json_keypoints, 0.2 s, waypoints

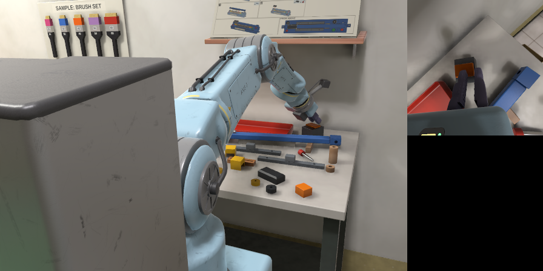R 876 -66 69, 60 -37 -71, -53 -85 0, 14. Base. Camera -286 -228 454, 84 42 -35, 43 -90 -5
{"arm": {"points": [804.2, -21.7, 154.8, 884.8, -51.3, 69.3, 866.7, -80.3, 69.1]}, "base": [0.0, 0.0, 0.000]}

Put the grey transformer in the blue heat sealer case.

{"arm": {"points": [805.5, -20.9, 150.7, 896.4, -34.7, 65.2, 856.4, -97.2, 64.8]}, "base": [0.0, -0.1, 0.000]}
